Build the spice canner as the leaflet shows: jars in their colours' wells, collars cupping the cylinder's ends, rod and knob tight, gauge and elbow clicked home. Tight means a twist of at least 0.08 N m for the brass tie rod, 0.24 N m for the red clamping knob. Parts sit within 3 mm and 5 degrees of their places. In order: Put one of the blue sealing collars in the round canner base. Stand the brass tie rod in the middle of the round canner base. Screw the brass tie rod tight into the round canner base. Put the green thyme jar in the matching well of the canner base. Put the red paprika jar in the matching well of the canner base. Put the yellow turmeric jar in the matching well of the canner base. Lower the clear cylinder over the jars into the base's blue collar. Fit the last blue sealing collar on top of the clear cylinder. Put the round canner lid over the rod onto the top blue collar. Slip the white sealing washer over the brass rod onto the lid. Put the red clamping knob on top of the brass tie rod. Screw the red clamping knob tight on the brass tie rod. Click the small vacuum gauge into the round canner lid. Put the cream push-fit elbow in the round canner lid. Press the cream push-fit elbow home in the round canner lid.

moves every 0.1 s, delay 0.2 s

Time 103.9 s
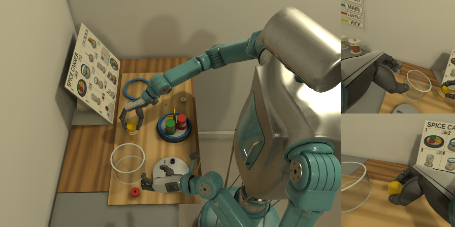C552 R466771450492583445401500515035t515520624i524570625m506570625e559721510 L489743377459557571587500550052t515487625i521420625m504419625e577738304

R544498521500485499500
R544499521499486500500
R544500521499486500500
R543501521500486499500
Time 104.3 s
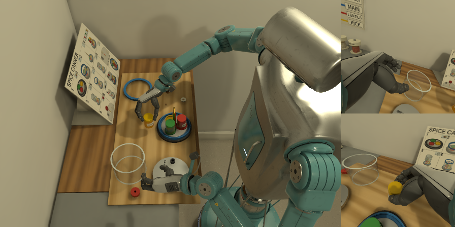C552 R482769458502583445400500496035t515520624i524570625m506570625e566712521 L489743377459557571587500550052t515487625i521420625m504419625e577738304

R535505517500488499500
R525508512500491500500
R514507507
R505503503500498500500
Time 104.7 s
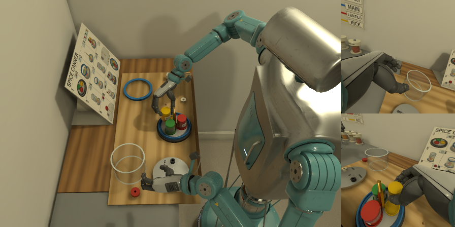C552 R501770466514583446403500476035t515520624i524570625m506570625e577702529 L489743377459557571587500550052t515487625i521420625m504419625e577738304

hold
hold
hold
R500502500500500499500
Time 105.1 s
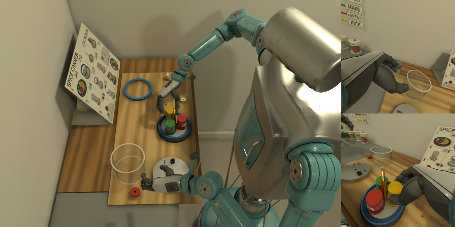C552 R503771467515583447404500473035t515520624i524570625m506570625e577702529 L489743377459557571587500550052t515487625i521420625m504419625e577738304

R500505500501500498500
R500507500
R501508500
R501508500
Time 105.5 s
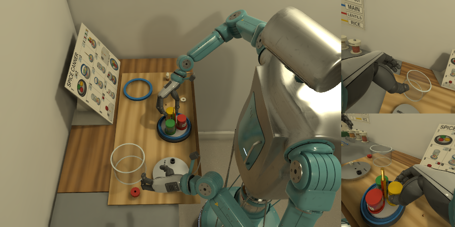C552 R503773468516583447404502473035t515520624i524570625m506570625e577703529 L489743377459557571587500550052t515487625i521420625m504419625e577738304

R500507500
hold
hold
Rt501513498i498493499m500494499
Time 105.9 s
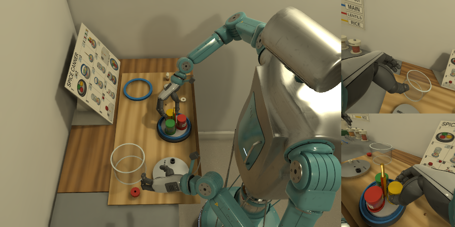C552 R503776467516583447404502473035t515520624i524570625m506570625e577705528 L489743377459557571587500550052t515487625i521420625m504419625e577738304

Rt500504500i499498500m500498500
Rt500499500i500501500m500501500
R501502500t500499500m500501500
Rt500499500i500502500m500502500
Rt500498500i500502500m500502500
R500500500t500494500i500507500m500507500
Ri500509500m500508500
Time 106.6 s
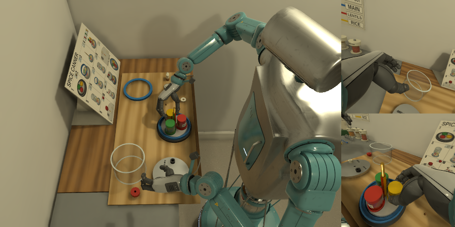C552 R503776467516583447404502473039t515518624i524572626m506572625e577705528 L489743377459557571587500550052t515487625i521420625m504419625e577738304

Rt500497500i500507500m500506500
hold
hold
hold
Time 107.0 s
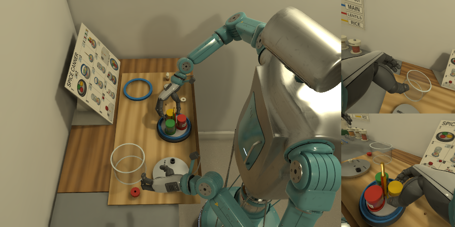C552 R503776467517583447404502473052t515513624i524580626m506580625e577705528 L489743377459557571587500550052t515487625i521420625m504419625e577738304

R499493503 L493503504500501500500t500493500i500506500m500506500
R497486507 L485506508499502500500t500487500i500511500m500511500
R495477512500502500500 L473511514499504499500t500487500i500512500m500512500
R491471514499505501500i499500500 L463514520499506499500t500497500i500501500m500501500
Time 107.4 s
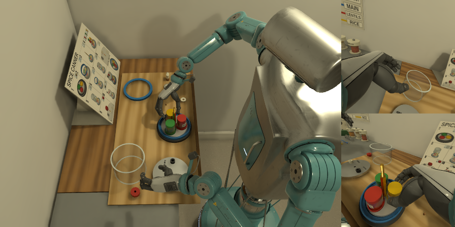C552 R503773469516583447404502473052t515513624i524581626m506580625e577703529 L486744379460558571587500549042t515482625i521425625m504424626e575738305

R482469516496514502500 L457516523499507500500t500493498i500504499m500502499e462494518
R473471517494523503500 L456517524499508500500t500498500i500503500m500504500e460491519
R472474515493526503500 L459516522498507499500t500495499i500505499m500504499e464490519
R475476512493524503500 L464515519499506499500t501492498i499507499m500504499e468490520
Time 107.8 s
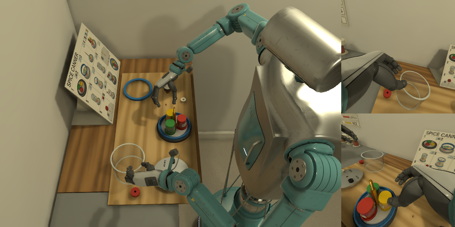C552 R495761475504581442400499492052t515513624i524581626m506580625e579695532 L470751389468559574592500540027t515473624i521432625m504430625e560736313

R476477510493522503500e505503500 L465514518499505500500t500501500i499500500m501500500e470488520
R473475511493524503500e508517496 L464514519499506500500t500497500i500502500m500502500
R470475513493527503500e509530492 L464514520498506500500t499505502i500498501m500499501
R468472515493529504500e506539486 L472511515499504500500t500497500i500503500m500501500
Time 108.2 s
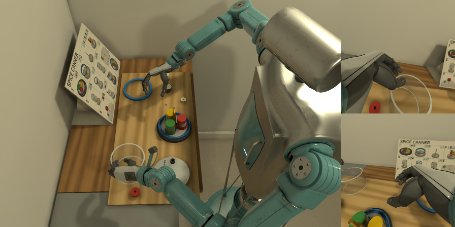C552 R484750480479575437404495526052t515513624i523581626m506580625e580695532 L455757397475560576595500531021t516470623i521435625m504433625e546731322

R468471516493530505500 L482507509499502500500t499503501i500498501
R468470516493531505500 L491503504t500502500
R467470514492530504500
R467471513492529504500 L499501500500500500500i500499500
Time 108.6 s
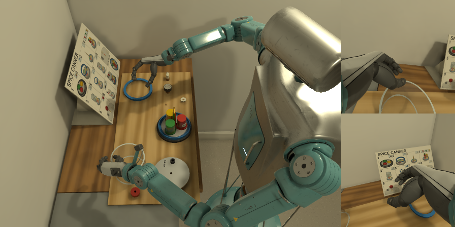C552 R469738487449566445423494564052t515513624i523581626m506580625e580712525 L446760402478562576596500527022t515471624i521435626m504434625e538726328

R469474511493527504500e465526467
R476480507495521503500e469515474
R484486504497514502500
hold
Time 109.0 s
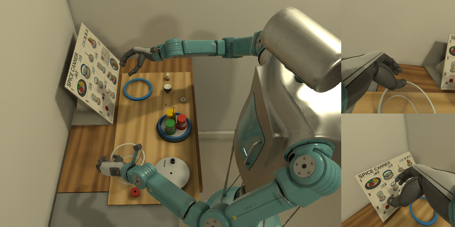C552 R456727492428558462452499588052t515513624i523581626m506580625e568723512 L446760402478562576596500527024t515473624i521434626m504434625e538726329

R498498500
R499500500500500500500
hold
R500500499
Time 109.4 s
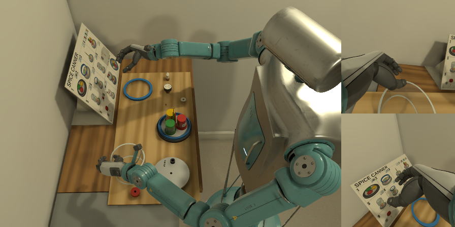C552 R454725493426557465458500591052t515513624i523581626m506580625e565724510 L446760402478562576596500527024t515473624i521434626m504434625e538726329

hold
L500502500
L500508500
L500514500
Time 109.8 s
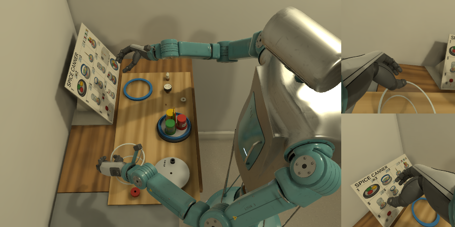C552 R454725493426557465458500591052t515513624i523581626m506580625e565724510 L446761402478562576596500527024t515473624i521434626m504434625e538726329

L501518501
L501519501
L500517500
L500513499
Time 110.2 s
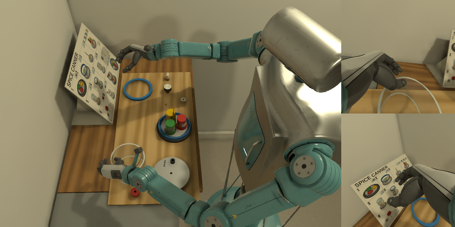C552 R454725493426557465457500591052t515513624i523581626m506580625e565724510 L446767402478561576596500527024t515473624i521434626m504434625e539727331

L500507500
hold
hold
Lt500497500i500504500m500503500
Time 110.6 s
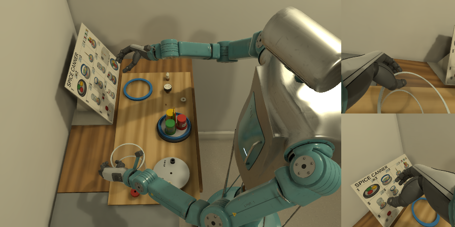C552 R454725493426557465457500591052t515513624i523581626m506580625e565724510 L446771402478562576596500527024t515473624i521434626m504434625e539727333

Lt500495500i500506500m500504500
Li500506500m500504500
Lt500496500i500506499m500504500
Lt500496500i500506499m500504500
Lt500496500i500506500m500504500
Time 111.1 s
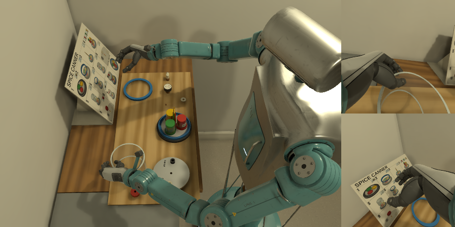C552 R454725493426557465457500591052t515513624i523581626m506580625e565724510 L446771402478562576596500527015t515469624i521439626m504438625e539727333

Lt500496500m500504500
Lt500496500i500504500m500504500
Lt500496500i500505500m500504500
Lt500496500i500501500m500504500
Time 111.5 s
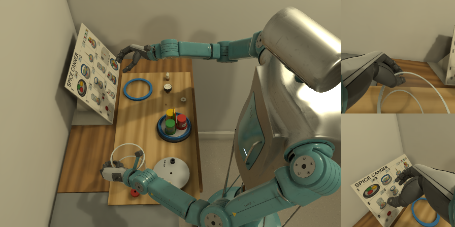C552 R454725493426557465457500591052t515513624i523581626m506580625e565724510 L446771402478562576596500527005t516464624i521445626m504442625e539727333

Lt499500500i500500499m500504500
Lt500498500i500505499m499500500
Lt502481493i499516494m500505497
Lt504465482i498525488m501509494
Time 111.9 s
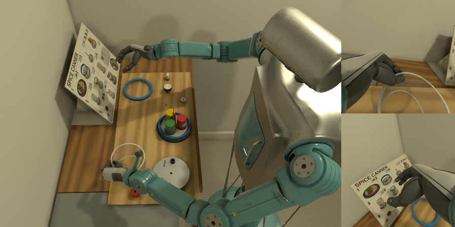C552 R454725493426557465457500591052t515513624i523581626m506580625e565724510 L446771402478562576596500527002t515463625i521447626m504446626e539727333

Lt506458474i496530483m501513492
hold
L499497499500500499500t506459475i496531482m500513493
L497493499501500497500
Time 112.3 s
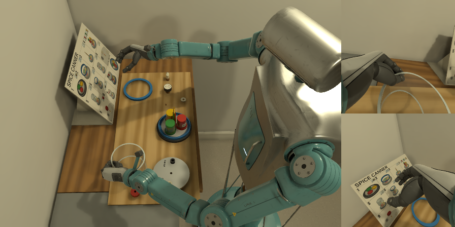C552 R454725493426557465457500591052t515513624i523581626m506580625e565724510 L446771402478562576596500527000t515460624i521449626m505447624e539727333

L495487499501501495500
L494482500501501493500
L494482500501500493500
L496486499501500494500
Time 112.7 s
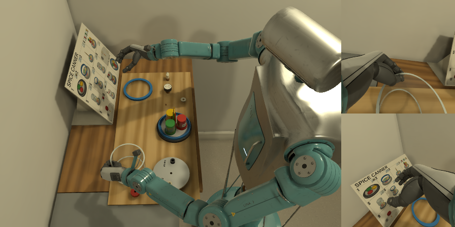C552 R454725493426557465457500591052t515513624i523581626m506580625e565724510 L445769402481562576596496527000t514461624i521450626m501447624e537725331

L498491499501500496500
L498495499
L499497500500500499500
hold
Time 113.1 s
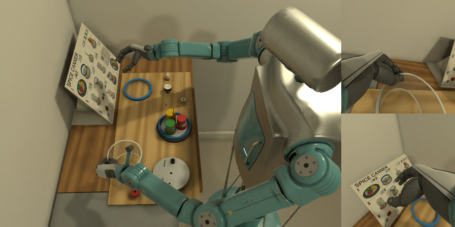C552 R454725493426557465457500591052t515513624i523581626m506580625e565724510 L443763401486562577596488527000t514461624i521450626m501447624e533720330

Lm504514492
hold
hold
L504494505
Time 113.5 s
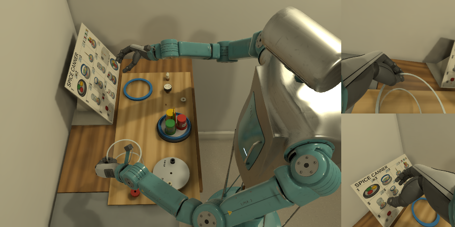C552 R454725493426557465457500591052t515513624i523581626m506580625e565724510 L443762401486562577596488527000t514461624i521450626m502447625e533720330

L509486511500502499500
L515475518500503500500
L520467525500504500500e499498496
L524464530500505500500e498497499
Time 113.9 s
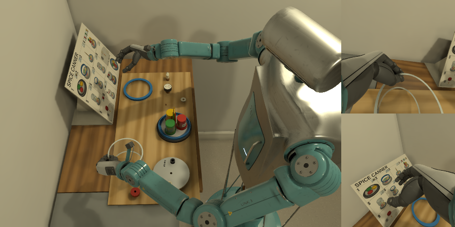C552 R454725493426557465457500591052t515513624i523581626m506580625e565724510 L446758404488563577596488525000t513461624i521450625m502446625e534721329

L525463531500505500500e496496503
L527465533500505500500e496497507
L528468535500505500500e495496511
L528470536500505500500t509458475m503516491e495496515
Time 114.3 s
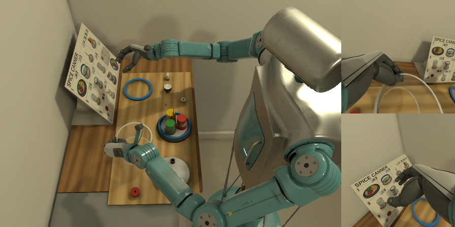C552 R454725493426557465457500590052t515513624i523581626m506580625e565724510 L456743417492563578597489519000t513461624i521450625m502446625e533720330

L529472537500504500500e495496518
L530473537500504500500
L530474538500505500500
L530477538500505500500
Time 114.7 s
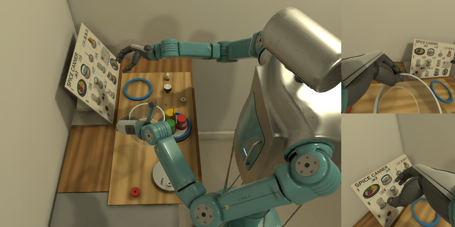C552 R454725493426557465457500591052t515513624i523581626m506580625e565724510 L469731432496563578599489513000t513461624i521451625m504445625e531718338

L530483538500505500500
L531495538500505500500t510458474i497528483e498494522
L530508536500505500500e495489516
L524520529500504500500e494489509
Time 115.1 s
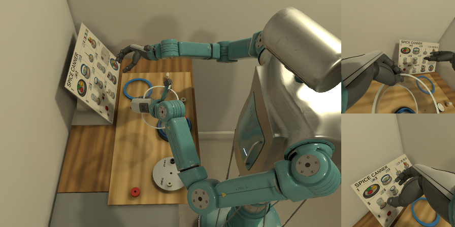C552 R454725493426557465458500591052t515513624i523581626m506580625e565724510 L482723448502563578599490506000t513461624i521451625m505445625e530716349

L517529520e496492505
L508535510e497495500
R500500500 L503536503500501499500e497496497
L500530499e497497496
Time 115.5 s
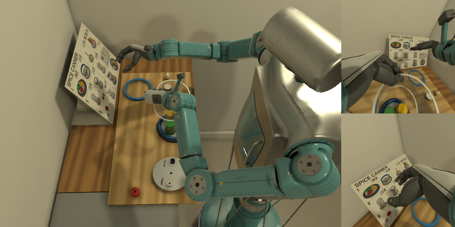C552 R454725493426557465458500591052t515513624i523581626m506580625e565724510 L491731459504563577600491502000t513461624i521451625m505445625e528713351

L500521498t511458474i497527484e500500498
L500511499500500500500e501502500
L500505500e501501500
hold
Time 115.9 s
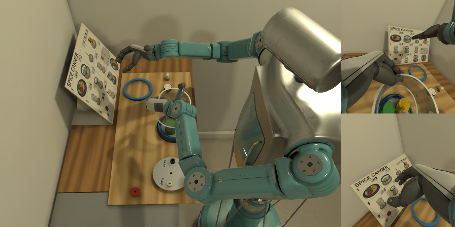C552 R454725493426557465457500591052t515513624i523581626m506580625e565724510 L491744459505563577600490501000t513461624i521451625m505445625e528713351

hold
hold
L501501501499500497500t512458473
L501502502498500494500
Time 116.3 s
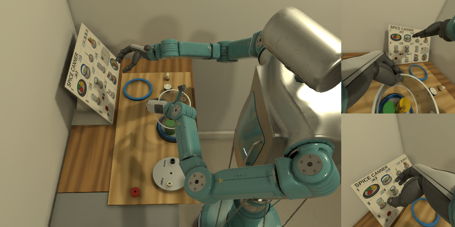C552 R454725493426557465457500591052t515513624i523581626m506580625e565724510 L491745459505563577600491501000t513461624i521451625m505445625e528713351

L501502502498500493500
L502501502498500493500
hold
L501500501499500498500
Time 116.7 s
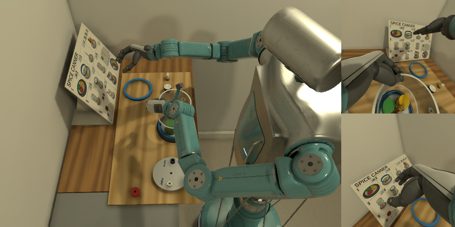C552 R454725493426557465457500591052t515513624i523581626m506580625e565724510 L492746460510564576599483501000t514461624i521451625m505445625e528712352

L500501500
hold
L500500499500500499500
hold
